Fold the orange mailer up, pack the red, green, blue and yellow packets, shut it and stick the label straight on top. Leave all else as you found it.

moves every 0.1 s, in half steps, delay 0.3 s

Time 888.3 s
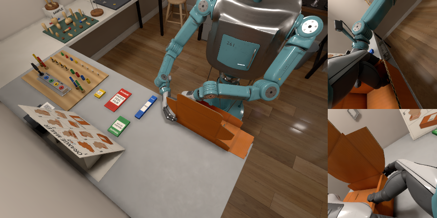C556 R512696376580523445441516421074t521501624i521591626m504591625e508680491 L522707396493600494588503453024t516477624i524438625m505437625e616669388

R501520504503500503500
R499514502509500496500
R500506500515500490500t473506496
R498496499521498485500t475506496
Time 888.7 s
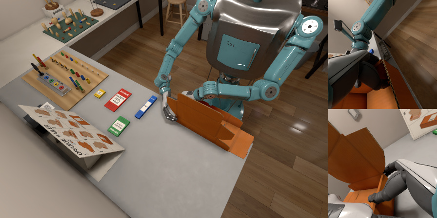C556 R512695376581523445441517421074t519502625i521591626m504591625e508680491 L522707396493600494588503453030t515477624i522431625m504431625e616669388

R496492499522498481500
R496492499519500485500t484505497
R496492499514502489500t491504498 Li499499500
Rt497503500
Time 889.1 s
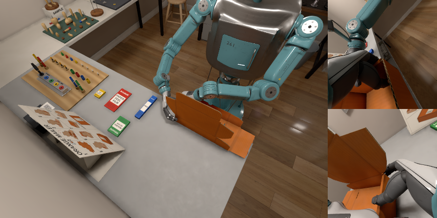C556 R512694376583522449444534424072t502504623i521591626m504591625e503676489 L522707396493600494588503453029t515475624i522431625m504431625e616669388

R498498499501500498500t503501501
Rt507500502
Rt510498502
Rt514497502
